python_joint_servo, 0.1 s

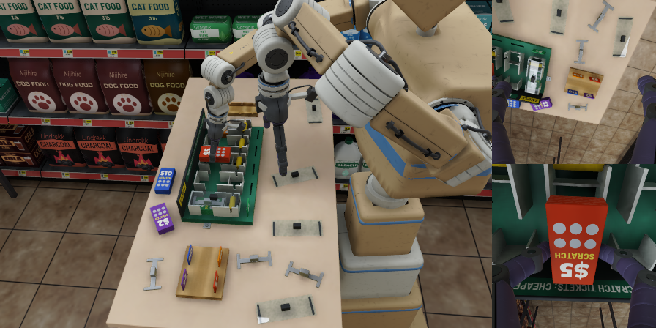R joints 80 4 -98 45 -70 -8 47, 520 -166 92, 17 -2 -99, 12 99 0, 42, tips 0 -29 145, 0 30 146. L joints 135 15 -101 100 -83 42 94, 343 144 411, 0 0 -100, -18 98 0, 126, tips 0 75 146, 0 -74 147. Torso joints 635. Base. Camera 376 806 1051, 3 -69 -72, -100 1 -6
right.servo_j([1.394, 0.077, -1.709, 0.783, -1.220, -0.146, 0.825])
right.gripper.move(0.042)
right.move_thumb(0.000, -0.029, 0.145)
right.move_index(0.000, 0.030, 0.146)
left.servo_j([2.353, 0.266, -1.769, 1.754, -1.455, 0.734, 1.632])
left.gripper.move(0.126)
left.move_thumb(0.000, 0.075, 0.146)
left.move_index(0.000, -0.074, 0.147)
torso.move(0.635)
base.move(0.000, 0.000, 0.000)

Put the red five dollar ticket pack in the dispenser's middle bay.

right.servo_j([1.385, 0.074, -1.711, 0.774, -1.212, -0.148, 0.827])
right.gripper.move(0.028)
right.move_thumb(0.000, -0.012, 0.141)
right.move_index(0.000, 0.005, 0.138)
